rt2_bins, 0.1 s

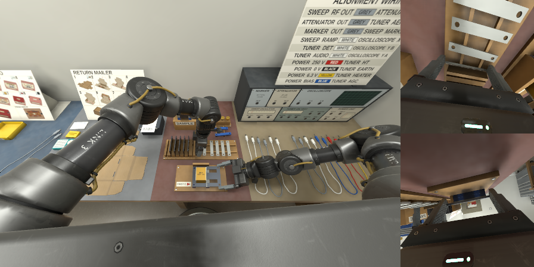R 324 -119 36, 7 83 -56, -100 8 0, 95. L 501 -28 28, 1 14 -99, -100 7 0, 98. Base. Head -4 54. Camera 124 -6 670, 58 -4 -81, -8 -100 0

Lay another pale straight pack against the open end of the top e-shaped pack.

0 128 133 128 128 128 128 60 128 128 128 128 128 128 66 128 128 128 128 128
